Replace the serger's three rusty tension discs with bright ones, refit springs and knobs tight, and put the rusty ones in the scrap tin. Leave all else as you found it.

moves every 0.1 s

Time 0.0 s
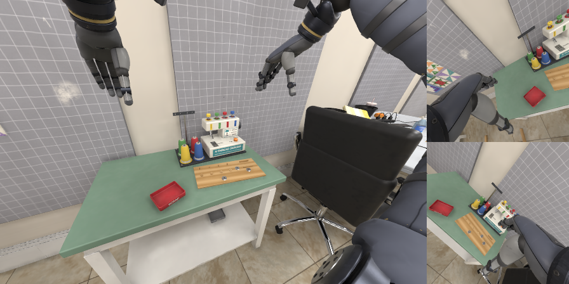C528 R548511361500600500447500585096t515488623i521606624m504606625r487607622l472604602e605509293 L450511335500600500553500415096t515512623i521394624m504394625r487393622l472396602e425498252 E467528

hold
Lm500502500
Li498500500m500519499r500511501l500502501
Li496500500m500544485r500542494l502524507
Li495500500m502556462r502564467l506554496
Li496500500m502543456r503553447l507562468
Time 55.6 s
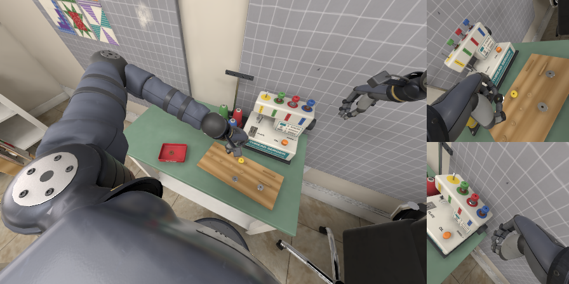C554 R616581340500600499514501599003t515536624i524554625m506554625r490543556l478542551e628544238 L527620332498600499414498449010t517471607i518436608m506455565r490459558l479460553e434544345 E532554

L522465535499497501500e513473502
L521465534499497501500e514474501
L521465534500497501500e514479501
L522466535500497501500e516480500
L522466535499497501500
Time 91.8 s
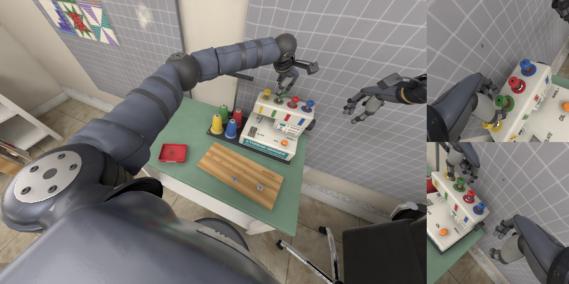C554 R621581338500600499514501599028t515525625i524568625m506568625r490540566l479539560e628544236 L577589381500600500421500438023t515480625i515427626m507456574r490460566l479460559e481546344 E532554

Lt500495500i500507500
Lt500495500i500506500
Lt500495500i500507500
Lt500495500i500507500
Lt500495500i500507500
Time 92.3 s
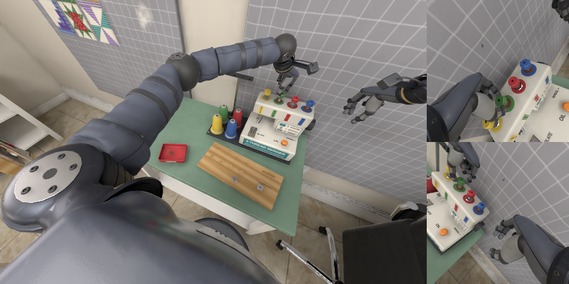C554 R621581338500600499514501599028t515525625i524568625m506568625r490540566l479539560e628544236 L577589381500600500421500438013t515474625i515435626m507456574r490460566l479460559e481546344 E532554

Lt500494499i500502499
Lt500496499i501507498
Lt500491497i502512496m500500498r500499498l500500499
Lt501486496i503518495m500500497r500500497l500500497
L500500500500497500500t501485496
L499500500500485500500m500500497r500500497
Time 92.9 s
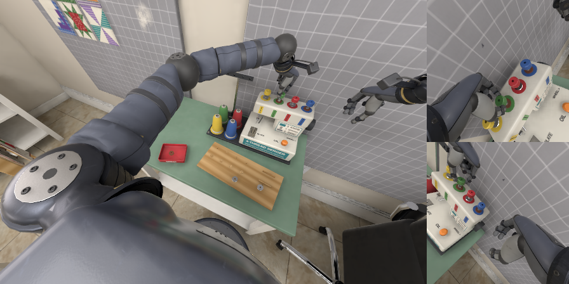C555 R621581338500600499514501599028t515525625i524568625m506568625r490540566l479539560e628544236 L577590381500600500422500437011t515473624i516437626m507456571r490460563l479460557e481546344 E532554

L499500499500474500500m500500497r500500497l501499498
L500500499500469500500m500500497l501499498
L500499499500471500500m500500497r500500497l501499498e518493494
L499495499500483500500m500500497l500500498
L499489499500494500500
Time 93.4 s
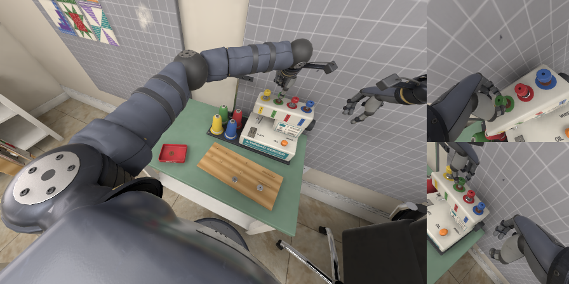C555 R621581338500600499514501599028t515525625i524568625m506568625r490540566l479539560e628545236 L577589381500600500459500409011t514472624i516437626m507456567r490460560l479459554e486544342 E532554

L499481499t503486496m500500497r500499497l500500498
L496476495
L487481483e484487505
L477490472500500501500t502485496m500499498r499499499l500499499
L471500465
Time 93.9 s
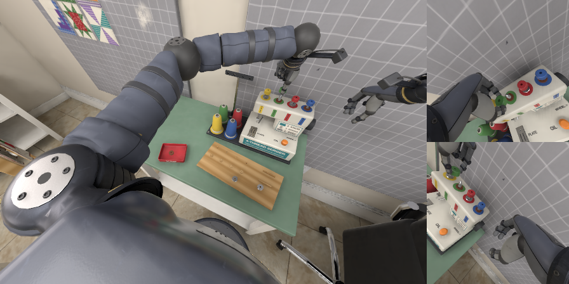C554 R621580338500600499514501599028t515525625i524568625m506568625r490540566l479539560e628544236 L571579374500600500460500408011t516473624i516438626m507456564r490459557l479459552e480537344 E532554

R497499502 L469509463
R491500508 L470521464r500498499
R484500515 L473529468e474510505
R476500524 L476536472
R469500531 L478539474
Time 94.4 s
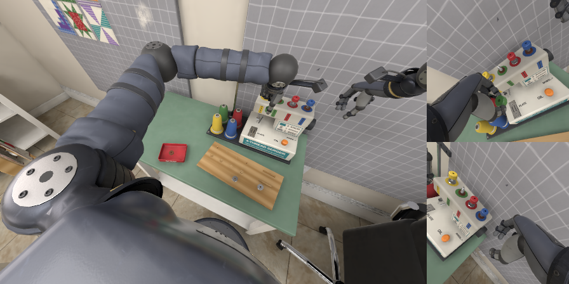C554 R614580345500600499514501599028t515525625i524568625m506568625r490540566l479539560e625544243 L556591356500600500460500408011t516473624i516438626m507455563r490457556l478458551e466542347 E532554

R463500536e478494537 L479541475
R461499538 L479541476
R460499538 L480540476
R460500537 L480540476e491518499
R461499538 L480540476
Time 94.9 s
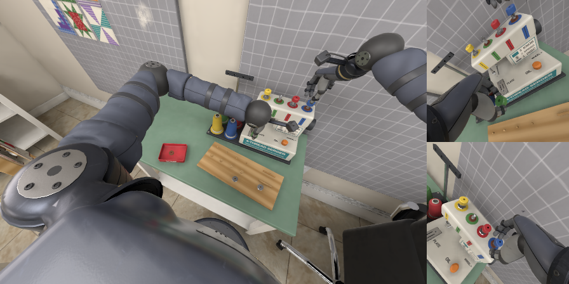C554 R593580365500600499514501599028t515525625i524568625m506568625r490540566l479539560e610542264 L545614343500600500460500408011t516473624i516438626m507455563r490457556l478458551e459554347 E532554

R462501537 L481540477
R465508533 L483543480
R471517527e463503523 L486544484
R485524515 L491542489e498522495
R496525505 L496538494e502518495
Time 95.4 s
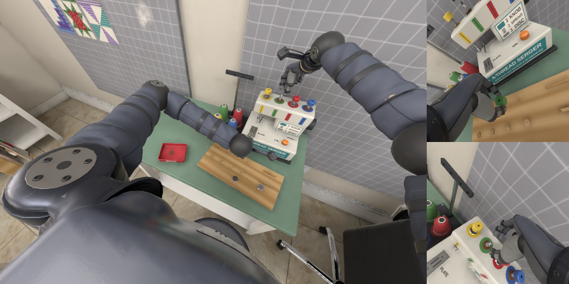C555 R577586381500600499514501599028t515525625i524568625m506568625r490540566l479539560e590543279 L537637333500600500460500409011t516473624i516438626m507455563r490457556l478458551e457567345 E532554

R501522500 L500529497e503513496
R502515499 L500520499
R501507499 L500512500
L499508500
L500504500
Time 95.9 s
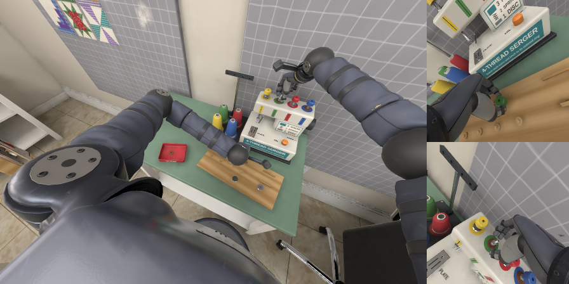C555 R577593381500600499514501599028t515525625i524568625m506568625r490540566l479539560e590547279 L536648332500600500460500409011t516473624i516438626m507455563r490457556l478458551e457572343 E532554

hold
hold
hold
R499500500t500507499i500496500m500496500 Lt502489498i501511497
Lt500497499i500503499
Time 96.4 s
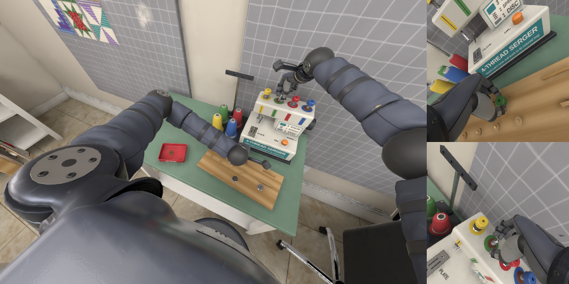C554 R577593381500600499514501599024t515527624i524566625m506566625r490540566l479539560e590547279 L536648332500600500460500409012t516473625i516437626m507455563r490457556l478458551e457573343 E532554

R499500500t500506500i500496500m500496500 Lt500501500i500499500
Rt500503500i500496500m500495500 Lt500502500i500498500
Rt500503500i500496500 Lt500503500i500497500
Rt500504500i500496500m500495500 Lt500504500i500495500m500500501
Rt500504500i500495500m500495500 Lt500510500i500488499m500501505r500500503l500502504
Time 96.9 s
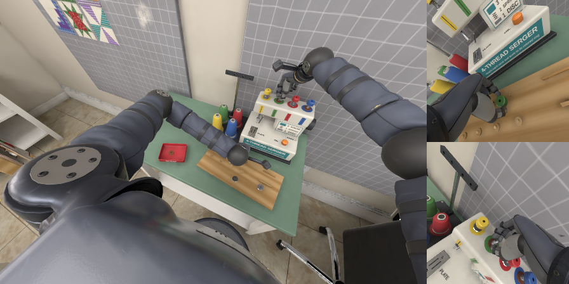C554 R577594381500600499514501599011t515534624i524560625m506560625r490540566l479539560e590547279 L536648332500600500460500409018t516477625i516432626m507455563r490457556l478458551e457573343 E532554

Rt500504500i500495500m500495500 Lt499506500i499491499m500501506r500501504l500501503
Rt500504500i500495500m500495500 Lt499503500m499500506r500502507l501503504
Rt500501500i500495500m500495500 Lm499500506r500501504l501501504
Rt500499500i500495500m501500500 Lt500499500m500501505r500500503l501501504
Rt500504499i499499499m500499499 Lm500501504r500500502
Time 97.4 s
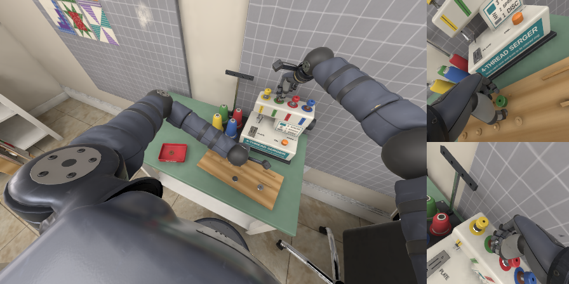C554 R577593381500600499514501599006t515534625i524554626m506555626r490540566l479539560e590547279 L536648332500600500460500409026t515482625i515425625m506456573r490458563l479461558e457573343 E532554

Rt501510497i499499499m500498498r500500498l500500498 Lr500500502l500500502
Rt501513496i499498498m499496498r500500497l501500497
R500498500t501509497 L500499499r500501501l500500501
R500491500r500500497l501501497 L500497499r500501501
R500484500i499496499r500500497 L500493500
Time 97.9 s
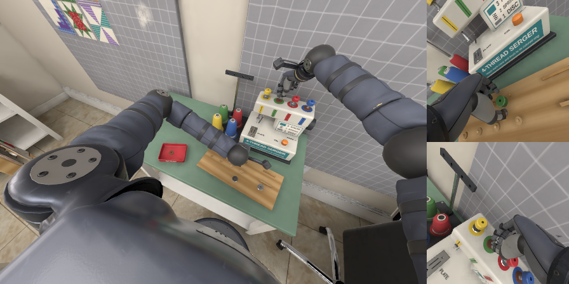C554 R577591381500600499514501599003t515537624i524555625m506555625r490540562l479540556e590546279 L536647332500600500460500409026t515482625i515424625m506457574r490459565l479461559e457572343 E532554

R500480500l500500498 L500489500r500501501
R500477500r500500497l500500498 L500484500500501500500
R502471497 L501479501500502500500
R508469492r500501497l500501498 L502475501500504500500e496483505
R522480479 L504473502500508500500e495481505
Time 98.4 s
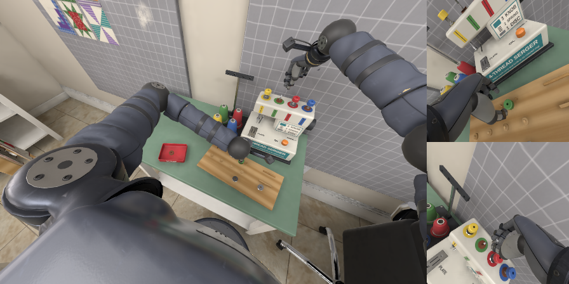C555 R579577379500600500514500599003t515537624i524555626m506555625r490541558l479540553e592539278 L537637333500600500455500411026t515482625i515424625m506457574r490460566l479461559e456567345 E532554

R533492468 L506474503500511500500e493480505
R539501463t500508498m500496498r500501499l500501499 L508477504500512500500e493481504
R539504462t500509497i499495498m500495498 L509479504500512500500
R538505463t500510497i499494498r499501499l500501499 L508481505500512500500
R538504463t500511497m500494498r499501499e532504464 L509481506500512500500
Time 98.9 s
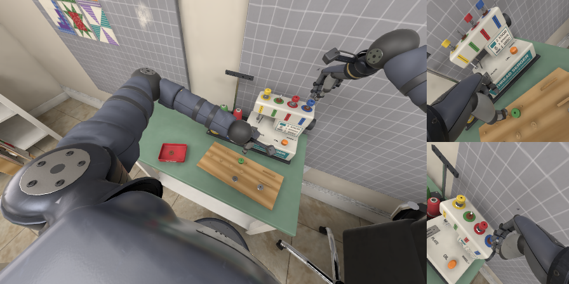C554 R600578359500600500514500599003t515537624i524555625m506555625r490542557l478542552e614541259 L541625335500600500436500423026t515482625i515424625m506457574r490460566l479461559e452557347 E532554

R538504463t501509497i499495498m500495498l500500499e529503461 L511482507500512500500
R537505463t500507498i499497499m500496498r500501499e525504462 L512482507500511500500
R534505467 L513483507500510500500
R529503472 L512484507500508499500
R521502480 L509488506500506499500
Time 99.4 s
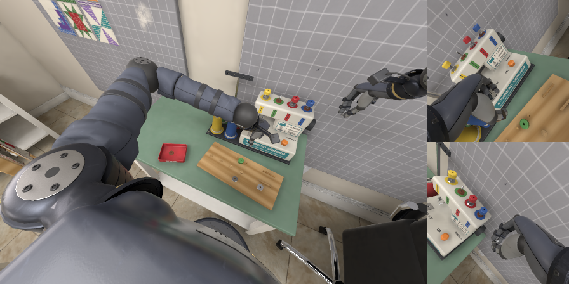C554 R618580341500600500514500599003t515537624i524555625m506555625r490543556l478542551e627544240 L548616339500600500423500437026t515482625i515424625m506457574r490460566l479461559e452551348 E532554

R514502487 L505491504500504500500
R506501494 L502496502
R501500498
L500500500
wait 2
Lt500504501i500495501
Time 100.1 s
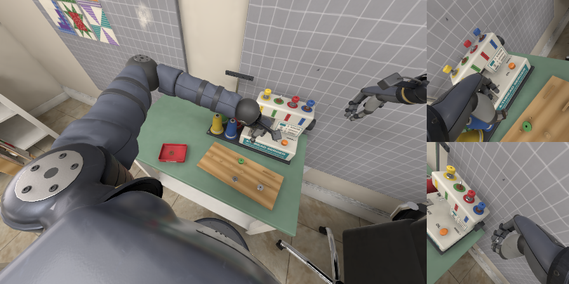C554 R621581338500600499514501599003t515537624i524555625m506555625r490543556l478542551e629545236 L549614340500600500421500439026t515482625i515424625m506457574r490460566l479461559e453549348 E532554

Lt500513501i500485501
Lt500523500i500476500
Lt500526498i500476498
Lt500519497i500484497
hold
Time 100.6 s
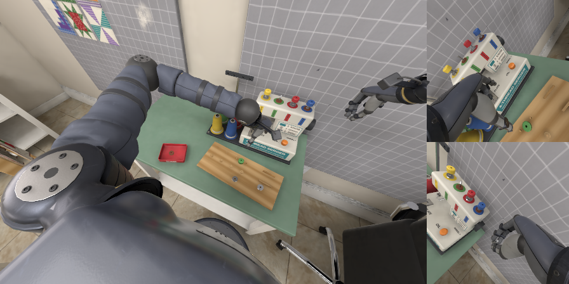C554 R621581338500600499514501599003t515537624i524555625m506555625r490543556l478542551e629545236 L549614340500600500421500439069t515510624i515396624m506456574r490460566l479461559e453549348 E532554

hold
hold
hold
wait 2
Rt501507498i499496498 L503493504t500487502i500507502
L507485509t500484500i500511502
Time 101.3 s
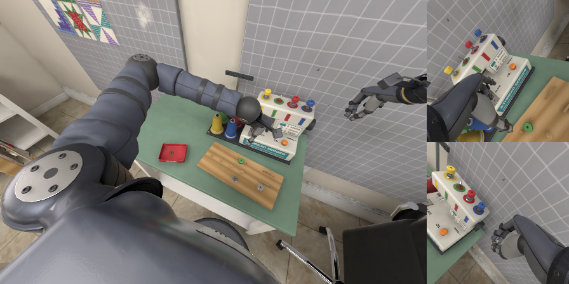C554 R621581338500600499514501599003t515537624i524555625m506555625r490543556l478542551e629545236 L550612341500600500421500438064t515506624i515398625m506456574r490460566l479461559e453549348 E532554

L511476515t500484497i500511501
Re500501500 L514470519t500488492i500512496e508481500
L516465522t501487484i500511491e509480500
L518462524i501513483e511481499
L518462527t501490490i501511486e515481498
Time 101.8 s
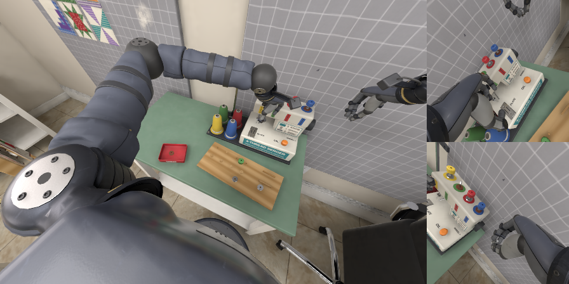C554 R621580338500600499514501599003t515537624i524555625m506555625r490543556l478542551e629544236 L558594353500600500421500439031t516485609i515420613m506456574r490460566l479461559e458539348 E532554

L519463528t500496496i501509491
L521467531t500496498i500503497
R500500500 L523476535i500503499
L524485539i500502499
L524496541i500502500
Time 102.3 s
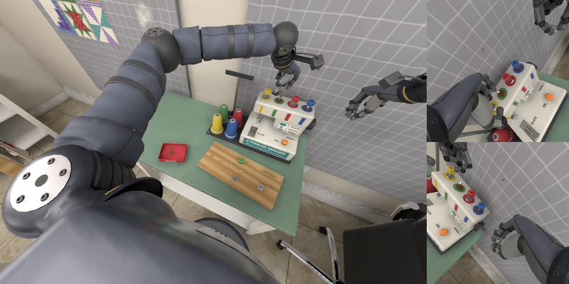C554 R621580338500600500514500599003t515537624i524555625m506555625r490543556l478542551e629545236 L571580372500600499421499439023t516480606i516426607m506456574r490460566l479461559e470534346 E532554

L521513536i500502500e529509495
L516527528i500500501
L509535516t500499500i500502500
L502537505t500500501i500499500
L499530500
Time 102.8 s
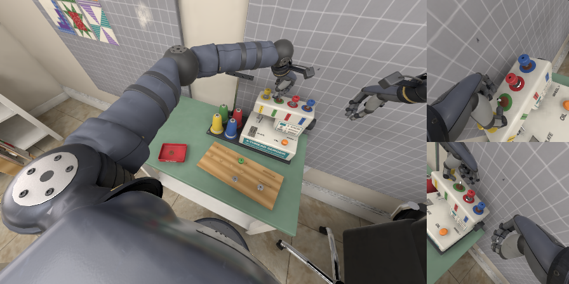C555 R621580338500600499514501599003t515537624i524555625m506555625r490543556l478542551e628544236 L577595382500600500421499439022t516479606i517428608m506456574r490460566l479461559e480542344 E532554

L499520500i500499500
L500513500
L500509499
L500505499
hold
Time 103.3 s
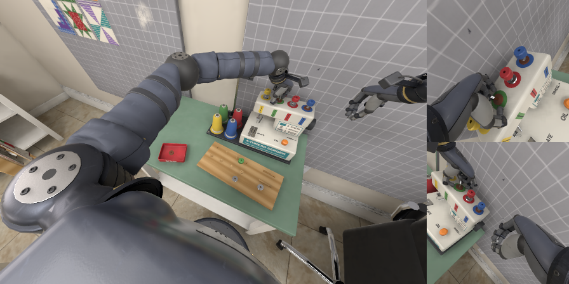C554 R621580338500600499514501599003t515537624i524555625m506555625r490543556l478542551e628545236 L577601382500600500421500439022t516479607i517427607m506456574r490460566l479461559e480546344 E532554

hold
Lt501495499i500505500
L499501501
hold
Li500504500
Li500504501
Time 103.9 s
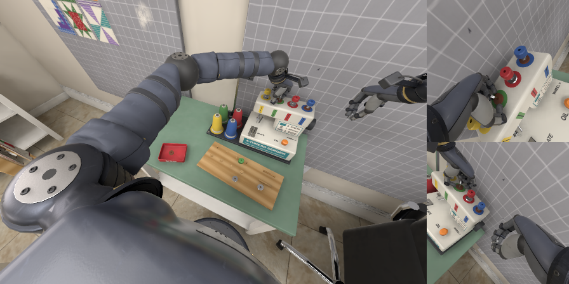C554 R621580338500600499514501599003t515537624i524555625m506555625r490543556l478542551e629545236 L576601382500600500421500439015t517474606i517432607m506456574r490460566l479461559e480546344 E532554

Lt500499501i500504501
Lt500497501i500504501
Lt500496500i500505500
Lt501496500i501505500
Lt500499499i500501499
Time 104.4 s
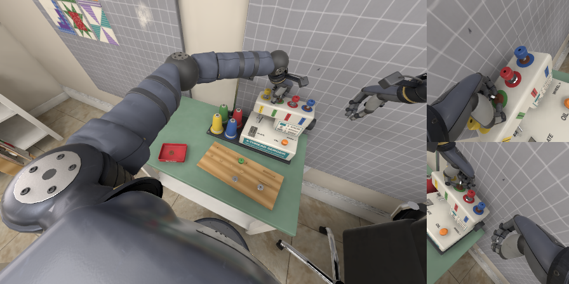C554 R621580338500600499514501599003t515537624i524555625m506555625r490543556l478542551e629545236 L576601382500600500421500439010t517472607i518437608m506457574r490460566l479461559e480546344 E532554

Lt501497498i501503498m500500497r500500498l500499498
Lt500497498r500500497l501500497
L500496500t500496499i500504499m500500497
L500489500m500500497r500500497l501499498
Re501500500 L501483500m500500497r500500497l500500498e500488500
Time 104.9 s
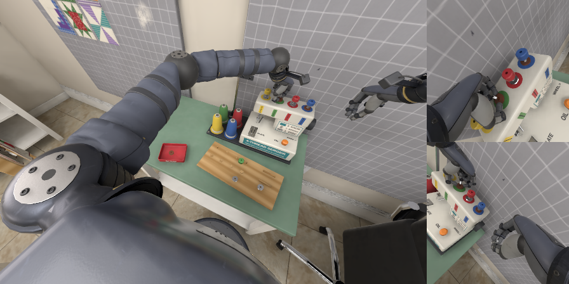C555 R621580338500600499514501599003t515537624i524555625m506555625r490543556l478542551e628545236 L576598382500600500421500439009t517471607i518437608m506456570r490460562l479460556e480545344 E532554

L500480499i501505498m500500497l500500498
L500478499t500497498m500500497r500500497l500500498
L500475500
L494471497m500499497r500499498l500499498
L484470491500502500500
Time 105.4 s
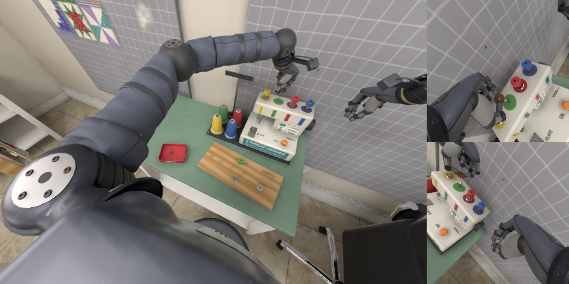C555 R621581338500600499514501599003t515537624i524555625m506555625r490543556l478542551e628545236 L574585381500600500421500439010t517471607i518437608m506456565r490460559l479460553e478539344 E532554

L471478484500503500500
L460492479500503500500r499499499l500499499e452492506
Re499495500 L454504477499504500500e449498505
L453510477499505500500e448503502
L454513479499505500500e450506499
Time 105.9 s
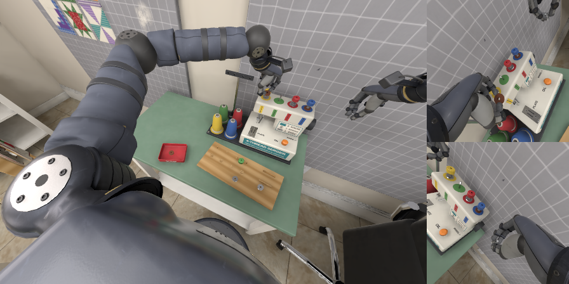C555 R621580338500600500514501599003t515537624i524555625m506555625r490543556l478542551e629543236 L552583369501600501416501445010t517471607i518437608m506455564r490459558l478459552e454536347 E532554

Rt500508497 L453516481499505501500e452509496
L453519483499506501500e451508492
L453521485499506500500
L454521487500506500500
L454521487500506501500
